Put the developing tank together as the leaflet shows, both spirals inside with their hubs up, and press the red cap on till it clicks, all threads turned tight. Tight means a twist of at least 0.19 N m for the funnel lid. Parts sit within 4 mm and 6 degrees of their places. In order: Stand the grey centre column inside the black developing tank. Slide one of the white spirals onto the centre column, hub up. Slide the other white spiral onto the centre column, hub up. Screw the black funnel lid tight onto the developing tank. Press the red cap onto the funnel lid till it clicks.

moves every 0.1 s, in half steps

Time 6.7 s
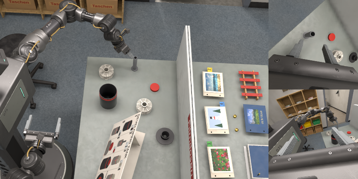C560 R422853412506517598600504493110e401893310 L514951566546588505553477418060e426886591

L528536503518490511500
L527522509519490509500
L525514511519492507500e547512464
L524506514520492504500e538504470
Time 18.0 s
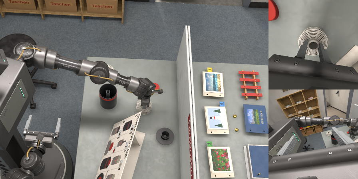C560 R422853412506517598600504493110e401893310 L537983498500600500495500400034e473896499

L500426500
L493404503500498500500
L479388504
L458386507500498502500
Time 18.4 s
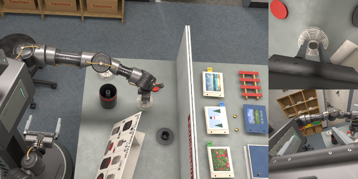C560 R422853412506517598600504493110e401893310 L536966499500600500496500400034e476880508

L435400511500498502500
L416418515e476426632
L399440518500498500500e466428624
L385456518e458426610
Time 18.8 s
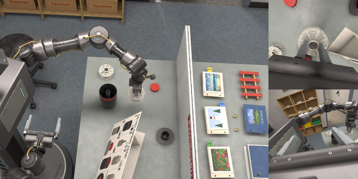C560 R422853412506517598600504493110e401893310 L521949501501600500497500400034e471863533

L373468518e454440599
L371474519499496504500e456464588
L380478521e458476576
L393486519e460472562
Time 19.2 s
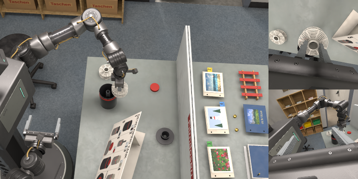C560 R422853412506517598600504493110e401893310 L497942505501600500498500400034e462854551

L414498515499498504500
L433510508
L459518505
L479522502500498502500
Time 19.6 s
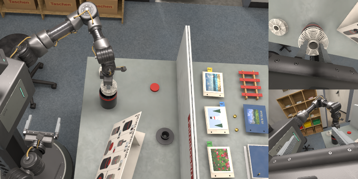C560 R422853412506517598600504493110e401893310 L483943507500600500499500400034e458853558

L494516501
hold
hold
hold
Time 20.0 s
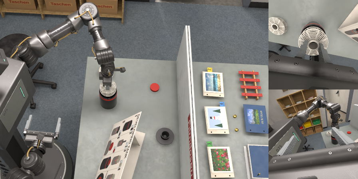C560 R422853412506517598600504493110e401893310 L482945507500600500500500400034e458854558

hold
hold
L500512500
L500524502
